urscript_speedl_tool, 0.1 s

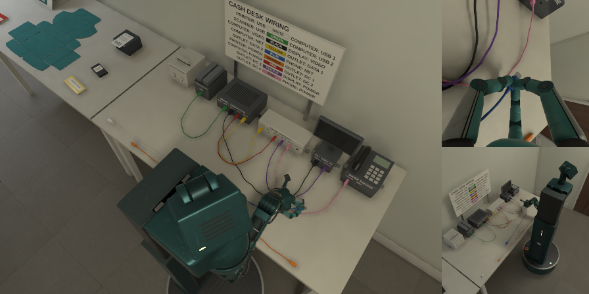R 291 1226 473, 74 67 -1, 32 -37 -87, 5, tips 0 -14 151, 2 1 146, -13 8 151. Base. Camera 1292, -2 85 53, 100 3 0

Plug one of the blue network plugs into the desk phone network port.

speedl(in_tool([0.000, 0.000, 0.000, 0.00, 0.00, 0.00]), a=5)
rq_move(255)
set_thumb([0.000, 0.000, 0.000])
set_index([0.000, 0.000, 0.000])
set_middle([0.000, 0.000, 0.000])
set_base([0.000, 0.000, 0.00])
